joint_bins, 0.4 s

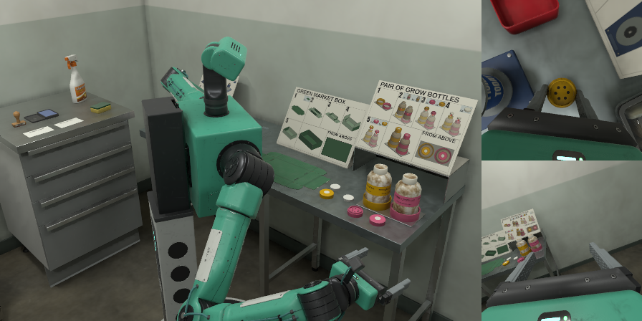R joints -36 27 81 116 122 -72 135, 272 -614 267, 94 32 -7, 31 -94 -12, 110. L joints 51 99 -96 56 -75 41 42, 221 995 16, 4 38 -92, 99 -11 -1, 57. Torso joints 605. Base. Camera -286 -1327 968, 27 86 -44, 95 -31 -2

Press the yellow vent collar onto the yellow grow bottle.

128 128 128 128 128 128 128 255 126 139 145 145 111 139 140 97 128 128 128 128
